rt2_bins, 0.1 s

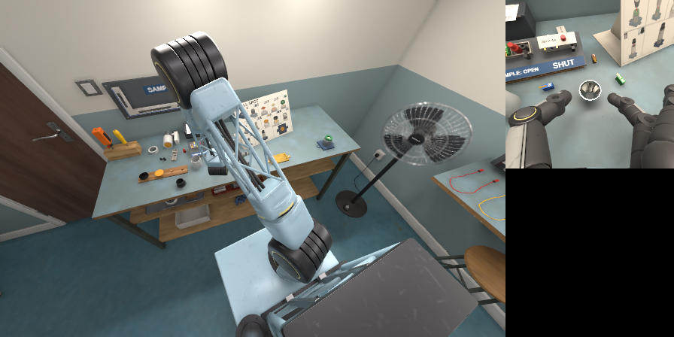R 698 10 76, 69 -33 -64, -45 -90 -1, 65, tips 0 -45 176, 30 124 157, 0 43 178, -30 122 159. Base. Camera 8 171 857, 55 -27 -79, -43 -90 0

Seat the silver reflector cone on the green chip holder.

0 131 127 126 128 128 128 146 128 128 128 128 128 128 128 128 128 128 128 128 128 128 128
